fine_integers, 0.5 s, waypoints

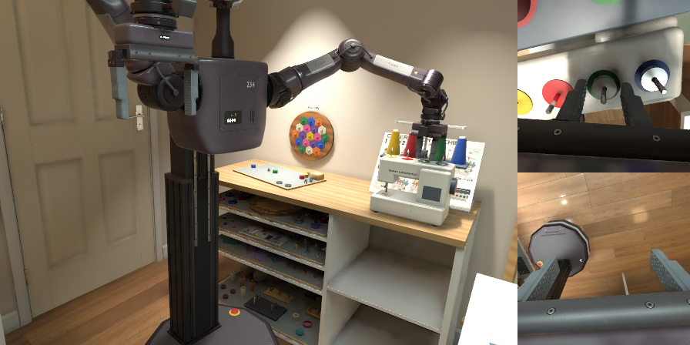R 399 -433 1201, 0 0 -100, 0 -100 0, 110. L 476 621 996, 0 0 -100, 98 -17 0, 41. Base. Camera 905 -739 1251, -66 71 -25, 73 69 3
39936,-43274,120060,-31415,-2,37,11000,47634,62055,99590,-24027,-20168,-31,4064,0,0,0

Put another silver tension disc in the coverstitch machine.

39926,-43352,120040,-31406,-1,16,11000,46355,62034,107802,-24017,-20169,-45,4064,2,-2,-3
